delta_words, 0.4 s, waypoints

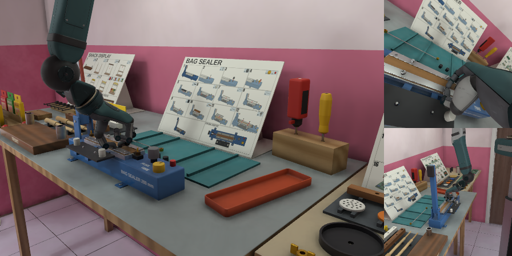R -188 269 788, -4 99 12, 88 -2 47, 0, tips 18 36 106, 19 55 108, 6 45 64. Base. Camera 1138, 0 26 96, 100 1 0

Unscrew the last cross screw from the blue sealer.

R down 1 tipaway 0 open 4t501497500i500505500m500500505 B500500500
